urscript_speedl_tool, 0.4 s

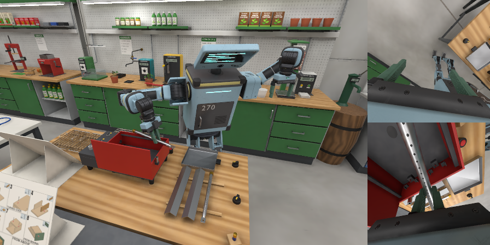R -144 557 862, 28 95 -15, 58 -4 82, 17. L 569 357 1047, 0 100 0, -97 0 -23, 110. Base. Camera 1615, 0 46 89, 100 0 0

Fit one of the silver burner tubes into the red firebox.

speedl(in_tool([0.212, 0.016, -0.023, -0.22, 0.02, -0.63]), a=5) # right
rq_move(255) # right
speedl(in_tool([0.000, 0.000, 0.000, 0.00, 0.00, 0.00]), a=5) # left
rq_move(0) # left
set_base([0.000, 0.000, 0.000])
